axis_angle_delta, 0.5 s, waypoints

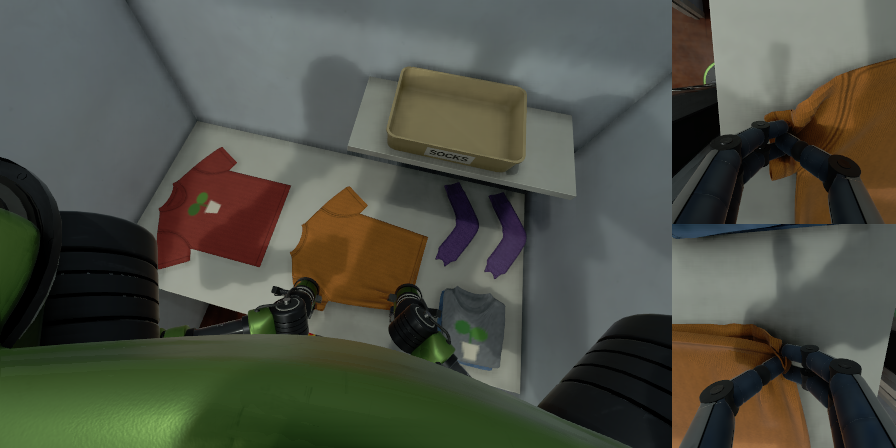R 232 -138 30, 0 0 -100, -100 8 0, 0, tips 0 -6 141, 12 6 144, -12 5 144. L 201 111 24, 0 0 -100, 100 -8 0, 0, tips 0 0 140, 12 -5 145, -12 -2 144. Base. Camera 88 11 891, 39 7 -92, 19 -98 0

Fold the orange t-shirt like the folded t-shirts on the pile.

right position: -0.2 -0.9 0.0; rotation: -0.02 -0.99 -0.12 0.5; thumb: 0.0 0.5 -0.3; index: 0.0 -0.4 -0.3; middle: 0.0 -0.3 -0.2
left position: -0.1 0.0 0.0; thumb: 0.0 -0.1 -0.2; index: 0.0 0.4 -0.4; middle: 0.0 0.1 -0.2
